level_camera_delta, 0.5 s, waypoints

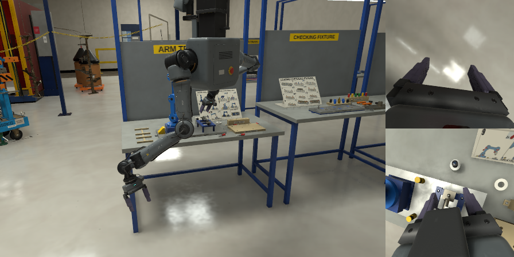R 88 540 2147, -37 88 31, 75 9 65, 64. L -284 787 1167, 35 91 -24, -71 8 -70, 94. Base. Camera 1456, 0 31 95, 100 2 0

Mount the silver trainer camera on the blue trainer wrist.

R492554579520445519500 L500500500 B500500500
